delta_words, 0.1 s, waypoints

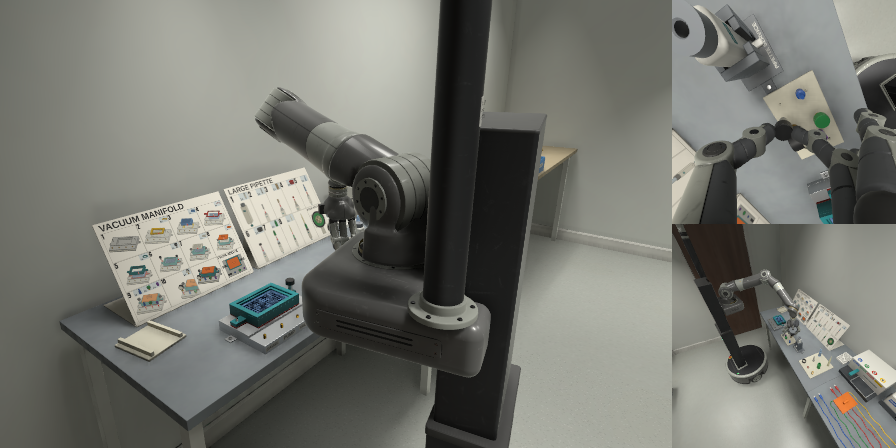R 1 562 1344, 0 100 1, 34 1 -94, 19, tips 0 -23 175, 30 99 175, 0 19 177, -30 105 172. Base. Camera 1467, 0 34 94, 100 1 0

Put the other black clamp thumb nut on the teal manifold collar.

R left 59 up 58 near 77 ccw 7 close 15t500518493i500500500m500473488r500503498 B500500500
